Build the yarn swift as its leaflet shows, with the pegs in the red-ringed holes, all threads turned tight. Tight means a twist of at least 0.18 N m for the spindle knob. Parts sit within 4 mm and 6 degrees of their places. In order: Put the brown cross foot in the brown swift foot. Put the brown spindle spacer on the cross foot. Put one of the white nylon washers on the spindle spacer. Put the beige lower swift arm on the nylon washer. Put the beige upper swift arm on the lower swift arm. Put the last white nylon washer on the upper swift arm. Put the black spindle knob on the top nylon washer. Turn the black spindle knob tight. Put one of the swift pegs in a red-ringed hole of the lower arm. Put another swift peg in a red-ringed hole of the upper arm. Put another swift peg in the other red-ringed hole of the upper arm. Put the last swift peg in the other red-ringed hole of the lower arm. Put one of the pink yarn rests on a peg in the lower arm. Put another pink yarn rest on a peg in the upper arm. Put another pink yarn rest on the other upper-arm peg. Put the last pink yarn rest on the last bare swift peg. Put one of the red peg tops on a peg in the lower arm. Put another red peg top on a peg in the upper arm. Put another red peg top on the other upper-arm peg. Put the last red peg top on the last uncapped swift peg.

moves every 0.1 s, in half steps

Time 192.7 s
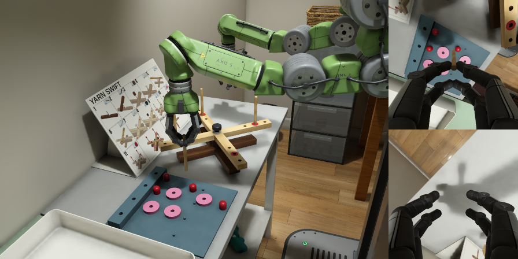C530 R532649608500600500542500409045t519470647i518530647m482530646r482470646e594592562 L489627457499600500600501502005t519511646i518490646m482494646r482505646e564581446

L595490555501520498500
L595488555501522498500
L595490555501522496500
L593490554499520496500
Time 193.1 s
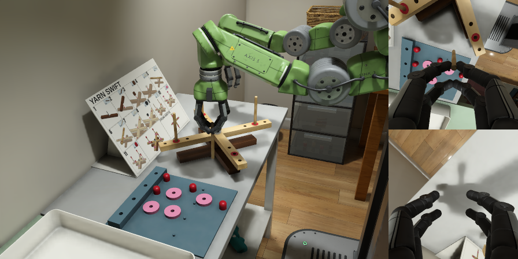C530 R532649608500600500542500409045t519470647i518530647m482530646r482470646e594592562 L511624470499600500599501485005t519511646i518490646m482494646r482505646e580584446

L585492549501518498500
L574494543501514498500
L555496532501508496500
L536498519
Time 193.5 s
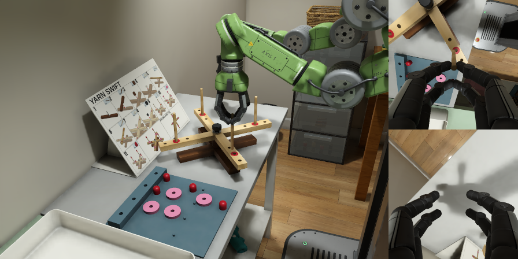C530 R532649608500600500542500409045t519470647i518530647m482530646r482470646e594592562 L525622478499600500597501476005t519511646i518490646m482494646r482505646e589586445

L518500509
hold
hold
hold
hold
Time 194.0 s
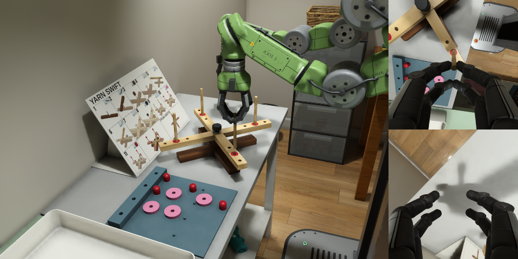C530 R532649608500600500542500409045t519470647i518530647m482530646r482470646e594592562 L526622479500600500597500477005t519511646i518490646m482494646r482505646e590586444

hold
hold
L501500498
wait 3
L501508490
L500516483
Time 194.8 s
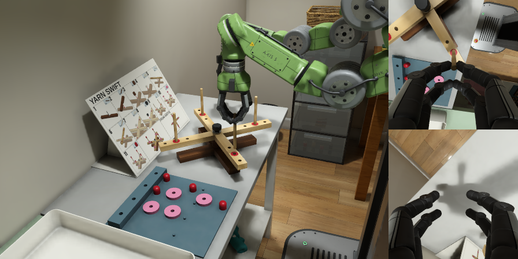C530 R532649608500600500542500409045t519470647i518530647m482530646r482470646e594592562 L526623478500600500597500476005t519511646i518490646m482494646r482505646e590587444

L499518485
L500514494
L501514498
L503514499
